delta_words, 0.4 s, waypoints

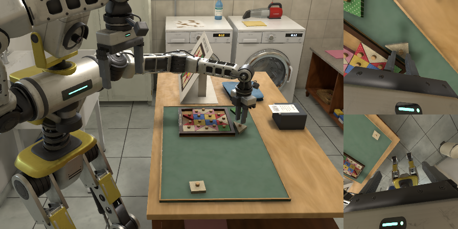R -123 305 771, 0 100 0, -56 0 -83, 110. L 291 687 1226, 0 100 0, 48 0 -88, 25. Base. Camera 743, 0 48 88, 100 1 0

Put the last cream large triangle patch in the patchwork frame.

R right 0 L right 1 down 23 tipaway 0 B500500500
